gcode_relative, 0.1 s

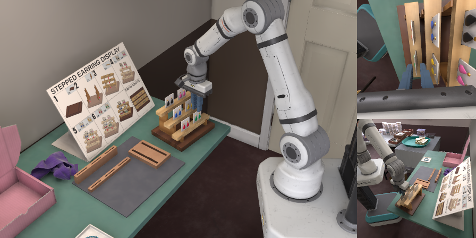R 377 -368 119, -2 3 -100, 77 -64 -4, 15. Base. Camera 387 1021 1111, 4 -80 -60, -100 -4 -1

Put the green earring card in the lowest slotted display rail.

G91 G1 X-0.3 Y7.0 Z20.2 A0.0 B0.0 C0.0 S39.6
